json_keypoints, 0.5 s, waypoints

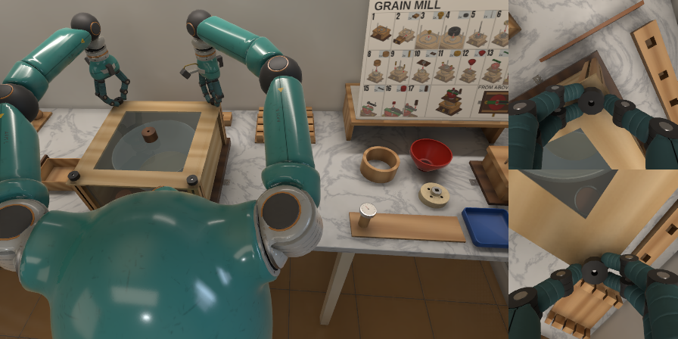R 573 -51 1067, -1 0 -100, 85 53 -1, 18, tips 0 -18 145, 12 16 147, -12 17 146. L 610 266 1067, 0 1 -100, 78 -63 -1, 18, tips 0 18 145, 12 -17 146, -12 -17 146. Base. Camera -261 -201 1667, 66 4 -75, -2 -100 -6
{"right": {"points": [574.0, -51.6, 1186.5, 556.6, -61.0, 1066.7, 588.5, -41.1, 1066.4], "thumb": [0.0, -18.2, 145.5], "index": [11.5, 16.2, 146.8], "middle": [-11.5, 16.7, 146.4]}, "left": {"points": [610.6, 265.3, 1186.7, 624.9, 254.0, 1066.6, 595.5, 277.9, 1066.9], "thumb": [0.0, 17.8, 145.3], "index": [11.5, -17.5, 145.7], "middle": [-11.5, -16.9, 146.0]}, "base": [0.0, 0.0, 0.000]}

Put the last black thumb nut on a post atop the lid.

{"right": {"points": [573.1, -51.7, 1186.5, 562.6, -44.7, 1066.6, 582.3, -56.6, 1066.4], "thumb": [0.0, -3.8, 139.4], "index": [11.5, 3.6, 142.2], "middle": [-11.5, 7.1, 143.0]}, "left": {"points": [608.5, 265.5, 1187.0, 606.4, 254.1, 1067.0, 610.8, 277.4, 1067.1], "thumb": [0.0, 6.7, 141.4], "index": [11.5, -10.0, 143.5], "middle": [-11.5, -7.8, 143.2]}, "base": [0.0, -0.3, 0.000]}
